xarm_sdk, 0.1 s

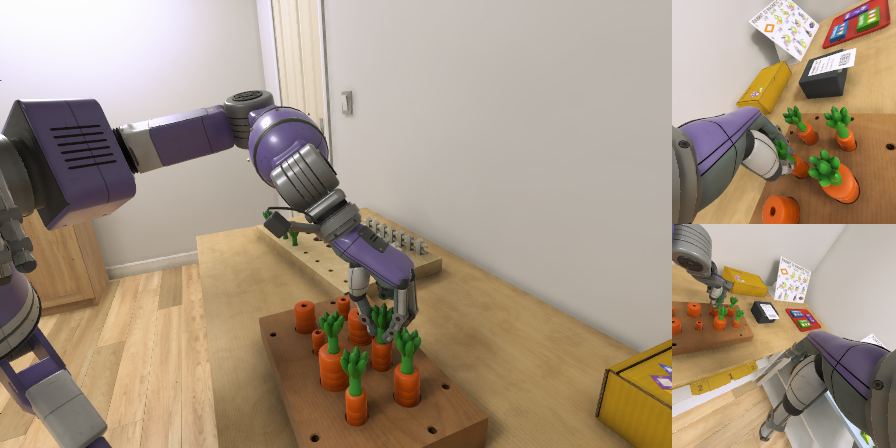R 355 16 282, 0 0 -100, 100 0 0, 96, tips 15 -12 123, 21 106 124, 4 106 125, -13 107 122. L 596 305 103, 0 0 -100, -98 -18 0, 4, tips 16 -37 124, 23 -57 125, 7 -54 125, -10 -40 64. Base. Camera 781 -59 391, -53 78 -32, 84 55 -5
right.set_servo_cartesian([354.9, 16.0, 282.4, 179.9, 0.0, 90.0])
right.set_gripper_position(850)
right.move_thumb(14.9, -12.0, 123.1)
right.move_index(21.1, 105.6, 124.2)
right.move_middle(3.9, 106.3, 125.3)
right.move_ring(-12.5, 106.7, 121.6)
left.set_servo_cartesian([596.1, 304.8, 103.4, -179.9, -0.3, -79.6])
left.set_gripper_position(35)
left.move_thumb(15.5, -36.8, 123.8)
left.move_index(23.4, -57.1, 125.3)
left.move_middle(6.6, -54.5, 124.9)
left.move_ring(-9.8, -40.2, 63.6)
base.move(0.0, 0.0, 0.0)

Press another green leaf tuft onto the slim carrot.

left.set_servo_cartesian([596.2, 304.8, 109.4, -179.9, -0.3, -79.6])
left.set_gripper_position(0)
left.move_thumb(16.4, -50.7, 119.0)
left.move_index(22.4, -50.1, 122.3)
left.move_middle(6.3, -48.3, 122.3)
left.move_ring(-9.9, -40.6, 61.5)
base.move(-0.1, -0.1, 0.0)
